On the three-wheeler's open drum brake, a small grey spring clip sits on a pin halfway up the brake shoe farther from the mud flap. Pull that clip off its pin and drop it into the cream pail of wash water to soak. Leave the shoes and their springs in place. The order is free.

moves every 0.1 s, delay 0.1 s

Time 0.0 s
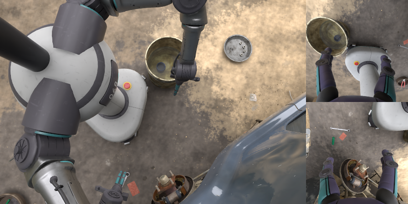C582 R467683196500600500524500597083t500450596i508549597m492549597e475585196 L524687296500600500476500403083t500550596i508451597m492451597e519601331

hold
R500503500 L500503500
R500510500e500510500 L500510500e500510500
R500517500e499517500 L500517500e500518501
R500520500e499521500 L499520500e500521500
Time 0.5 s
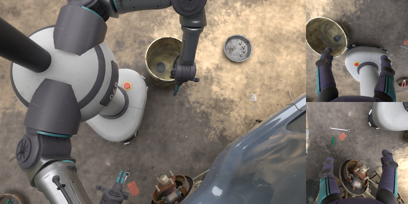C582 R467685196500600500524500597083t500450596i508549597m492549597e475587196 L524689296500600500476500403083t500550596i508451597m492451597e519603330

R500520500e500520500 L500519500e500520500
R499515500e500516501 L500515500e500516500
R500507500e500507501 L500508500
Re500502500
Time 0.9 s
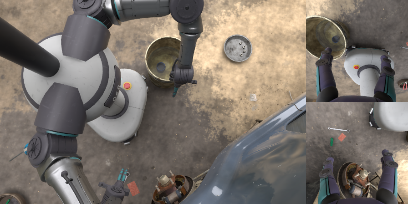C582 R467694196500600500524500597083t500450596i508549597m492549597e475596196 L524698296500600500476500403083t500550596i508451597m492451597e519611331

R500500500
hold
hold
R508503503499504498500t500503500i500497500m500497500 L503499499
R517506507499509496500t500506500i500494500m500494500 L507499498
